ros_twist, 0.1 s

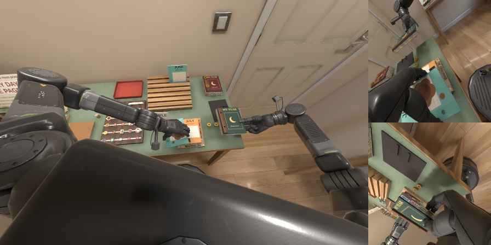R 410 -166 129, -36 92 12, -5 12 -99, 12, tips 15 37 123, 24 64 125, 6 64 124, -10 43 56, -22 42 51. L 265 128 69, -1 3 -100, -49 87 3, 96, tips 14 14 121, 22 -112 121, 4 -109 123, -12 -111 119, -28 -103 103. Base. Head 17 62. Camera 53 18 669, 45 14 -88, 29 -96 0

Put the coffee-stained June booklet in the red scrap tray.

right_twist: {linear: {x: 0.000, y: 0.000, z: 0.000}, angular: {x: 0.00, y: 0.00, z: 0.00}}
right_gripper: {position: 0.000}
right_thumb: {thumb_x: 0.000, thumb_y: 0.000, thumb_z: 0.000}
right_index: {index_x: 0.000, index_y: 0.000, index_z: 0.000}
right_middle: {middle_x: 0.000, middle_y: 0.000, middle_z: 0.000}
right_ring: {ring_x: 0.000, ring_y: 0.000, ring_z: 0.000}
right_little: {little_x: 0.000, little_y: 0.000, little_z: 0.000}
left_twist: {linear: {x: 0.000, y: 0.000, z: 0.000}, angular: {x: 0.00, y: 0.00, z: 0.00}}
left_gripper: {position: 0.095}
left_thumb: {thumb_x: 0.000, thumb_y: 0.000, thumb_z: 0.000}
left_index: {index_x: 0.000, index_y: 0.000, index_z: 0.000}
left_middle: {middle_x: 0.000, middle_y: 0.000, middle_z: 0.000}
left_ring: {ring_x: 0.000, ring_y: 0.000, ring_z: 0.000}
left_little: {little_x: 0.000, little_y: 0.000, little_z: 0.000}
cmd_vel: {linear: {x: 0.000, y: 0.000}, angular: {z: 0.00}}
head: {pan: 0.00, tilt: 0.00}
